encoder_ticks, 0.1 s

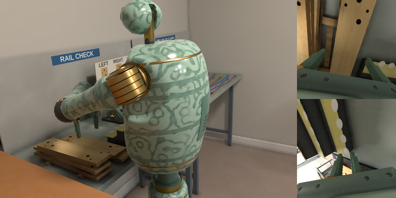R joints 64 48 -82 67 154 -138 -4, 364 -357 75, -69 17 -70, 68 -17 -71, 20. L joints 70 -8 -81 69 101 -113 96, 431 -98 111, 0 1 -100, -26 -97 -1, 110. Torso joints 409. Base. Camera -271 939 623, 32 -90 -29, -95 -32 -6
2781,2599,1116,2811,3805,475,2000,20,2848,1961,1127,2835,3192,758,3145,110,409,0,0,2048

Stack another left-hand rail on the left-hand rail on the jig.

2769,2588,1111,2792,3809,473,1993,20,2799,1975,1103,2852,3134,802,3135,110,409,0,0,2048
